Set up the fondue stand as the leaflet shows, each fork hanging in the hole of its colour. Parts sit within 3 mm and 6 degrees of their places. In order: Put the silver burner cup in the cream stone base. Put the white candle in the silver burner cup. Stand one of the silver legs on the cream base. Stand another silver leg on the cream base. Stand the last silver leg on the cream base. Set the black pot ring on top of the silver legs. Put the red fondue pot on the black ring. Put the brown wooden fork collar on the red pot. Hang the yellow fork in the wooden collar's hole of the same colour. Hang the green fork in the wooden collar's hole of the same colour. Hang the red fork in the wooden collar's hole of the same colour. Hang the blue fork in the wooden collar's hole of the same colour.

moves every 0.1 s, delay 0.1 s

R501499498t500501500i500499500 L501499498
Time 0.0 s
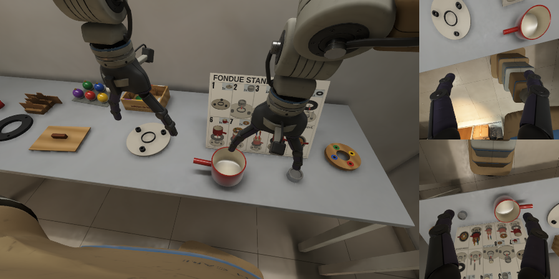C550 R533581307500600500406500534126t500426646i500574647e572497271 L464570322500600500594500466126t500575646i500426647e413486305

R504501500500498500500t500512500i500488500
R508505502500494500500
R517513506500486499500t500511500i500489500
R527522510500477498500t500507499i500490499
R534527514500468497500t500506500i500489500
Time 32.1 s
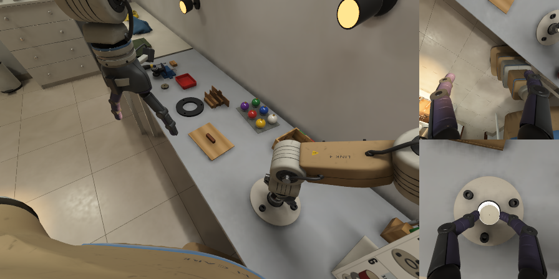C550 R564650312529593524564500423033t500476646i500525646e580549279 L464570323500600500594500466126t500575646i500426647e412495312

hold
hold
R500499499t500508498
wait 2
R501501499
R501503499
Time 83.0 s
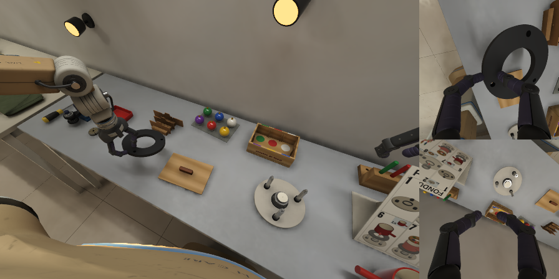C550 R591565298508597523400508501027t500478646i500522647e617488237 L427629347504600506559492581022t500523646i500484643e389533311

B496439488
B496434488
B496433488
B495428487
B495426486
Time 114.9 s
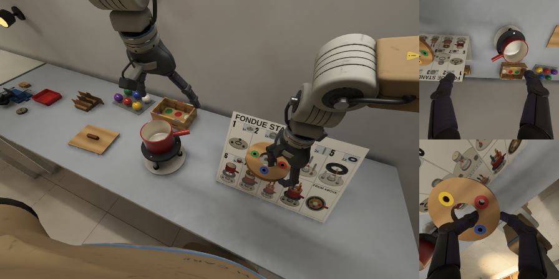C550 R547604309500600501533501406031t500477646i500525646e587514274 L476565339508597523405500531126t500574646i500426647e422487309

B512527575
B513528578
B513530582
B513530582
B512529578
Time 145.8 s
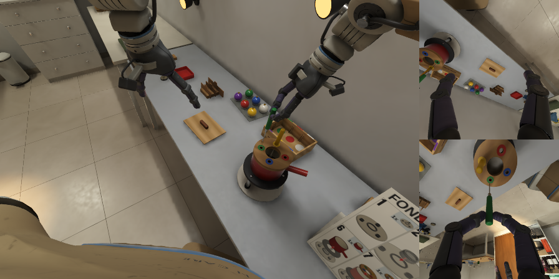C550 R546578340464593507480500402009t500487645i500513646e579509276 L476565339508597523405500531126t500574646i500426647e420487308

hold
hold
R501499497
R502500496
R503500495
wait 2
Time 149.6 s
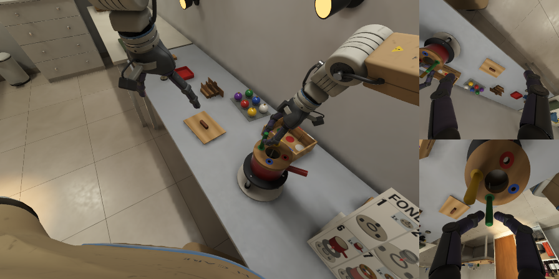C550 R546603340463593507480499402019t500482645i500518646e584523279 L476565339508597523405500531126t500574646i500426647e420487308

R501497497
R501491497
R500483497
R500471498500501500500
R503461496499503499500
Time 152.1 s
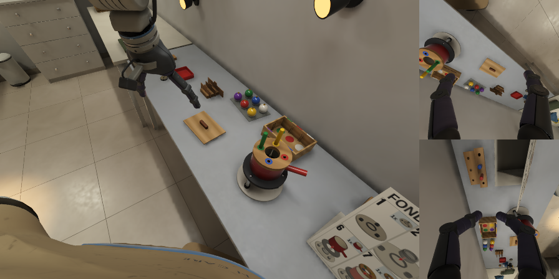C550 R643584295489598516408496461025t500479645i500521646e632510233 L476565339508597523405500531126t500574646i500426647e419487309

R510550494500513497500
R501555498500511498500
R498552499501509498500
R497542500501507498500
R497526500501504499500
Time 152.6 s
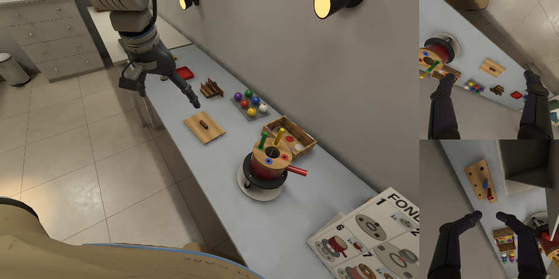C550 R650608292496599516402499481025t500479645i500521646e636523231 L476565339508597523405500531126t500574646i500426647e419487309

R498514499
R498506499
R499502499
R499500500
hold
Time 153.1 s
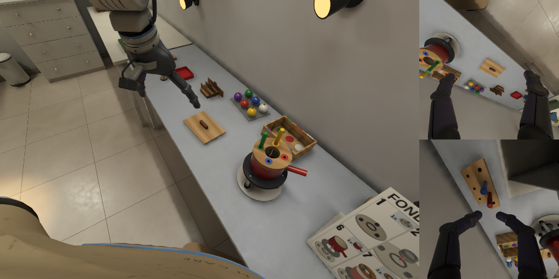C550 R649617292497599517401500485025t500479645i500521646e637527231 L476565339508597523405500531126t500574646i500426647e419487309

R498499499
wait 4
R498498500
R497497501
R496497501
hold
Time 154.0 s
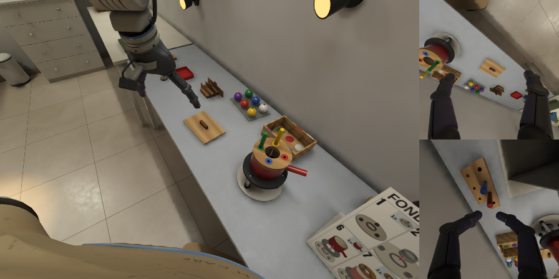C550 R649617293497599517401500485025t500479645i500521646e637527232 L476565339508597523405500531126t500574646i500426647e419487309

hold
hold
R499505498
R499513497
R499522497
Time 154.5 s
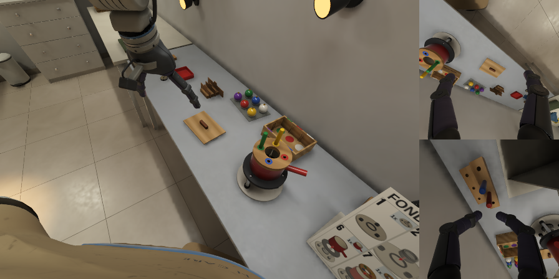C550 R649619292497599517401500485025t500479645i500521646e637528232 L476565339508597523405500531126t500574646i500426647e419487309

R499525498t500504501i500496501
R499521499
R499513499t500504500i500496500
R499506499t500505500i500494500
R498502499t500506500i500494500
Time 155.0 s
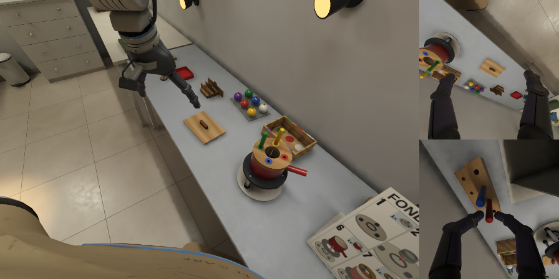C550 R649630292497599517401500485018t500483646i500517647e636533234 L476565339508597523405500531126t500574646i500426647e419487309

hold
R498498499500501500500t500501500i500498500
Rt500505497i500491496
Rt500510495i500484492
R499498499t500513494i500480490
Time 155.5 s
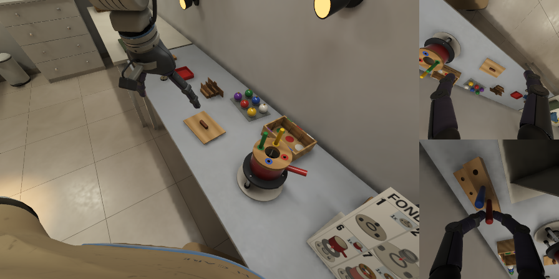C550 R649630292497599517401500486010t500486646i500513647e636534234 L476565339508597523405500531126t500574646i500426647e419487309

R499492499i500481491
R499484499
R498471499
R498462499
R498455499
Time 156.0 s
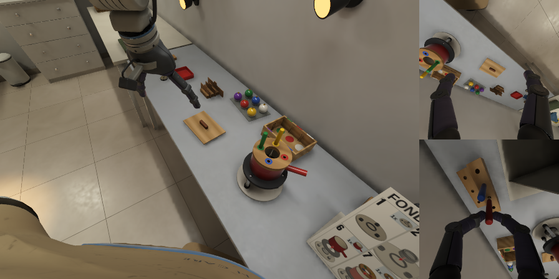C550 R649622292497598517401500486009t500487646i500512646e637531232 L476565339508597523405500531126t500574646i500426647e419487309

R498454500500499500500
R493456505500496500500
R487459511500492500500
R477465522499490500500
R469470531499489500500e482480533
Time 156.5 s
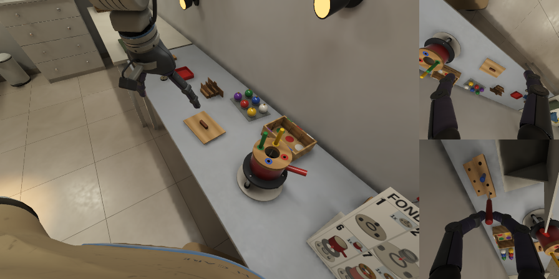C550 R646601295496598518402500478009t500487646i500512646e636521231 L476565340508597523405500531126t500574646i500426647e419487309

R464476536500490500500
R462479537500490500500
R461481535500489500500
R458481535500488500500
R457482531500487500500
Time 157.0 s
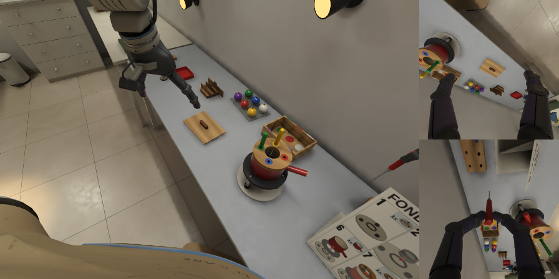C550 R629591312493599516408500462009t500487646i500512646e626513248 L476565339508597523405500531126t500574646i500426647e419487309

R454482527500485500500
R452482522501485500500
R449481518501485500500
R448481512500485500500e468485516
R447482508500486500500e469483512
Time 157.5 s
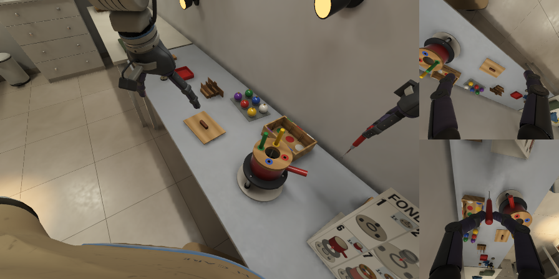C550 R606582326490599514420500440009t500487646i500512646e610508262 L476565339508597523405500531126t500574646i500426647e419487308

R446483503500488500500
R447485500500489501500
R446487498500489501500
R447490498500489501500
R454500498500489500500
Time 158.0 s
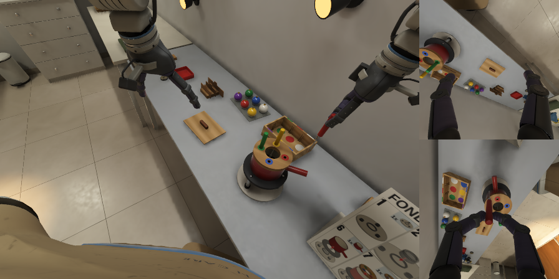C550 R575573329487599511437500422009t500487646i500512646e597501266 L476565339508597523405500531126t500574646i500426647e420487308

R466508499500489500500
R481512498500492501500
R494510498
R501507498
R501504498
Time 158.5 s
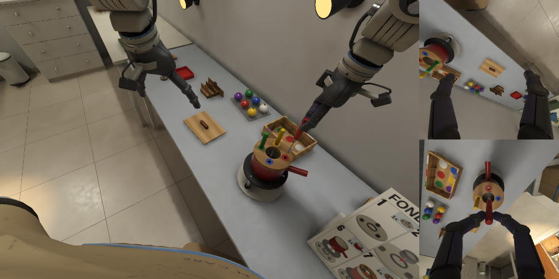C550 R563578329485599509448500415009t500487646i500512646e590502270 L476565339508597523405500531126t500574646i500426647e420487308

hold
R500500498
R501500498
hold
hold
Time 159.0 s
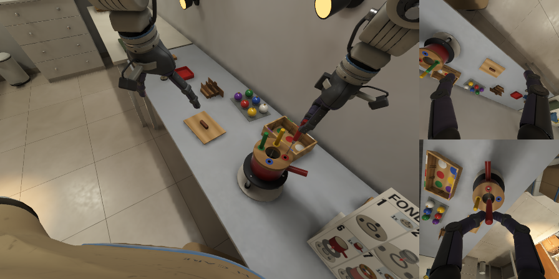C550 R563579329485599509448500415009t500487646i500512646e591503270 L476565339508597523405500531126t500574646i500426647e420487308

hold
hold
hold
R502499497
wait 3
R501500498
R501502498
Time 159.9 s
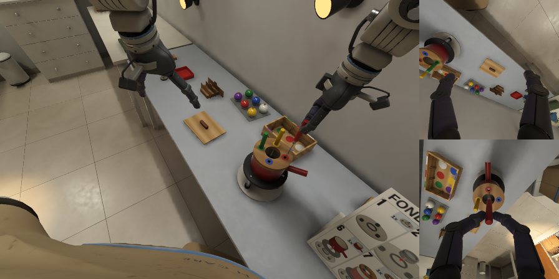C550 R563579329485599509448500415009t500487646i500512646e591503270 L476565339508597523405500531126t500574646i500426647e420487308

R501504499501500500500
R501505499
R501505499
R501505499
R500504499
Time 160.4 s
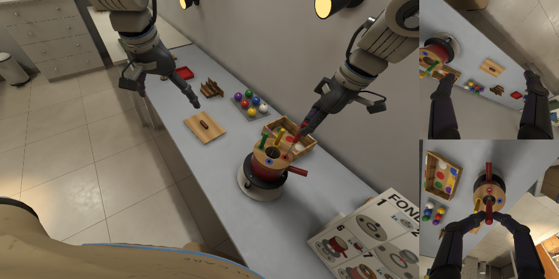C550 R564582329485598509448500415009t500487646i500512646e592505270 L476565339508597523405500531126t500574646i500426647e420487308

R500504498
R500505498
hold
R501501498
hold
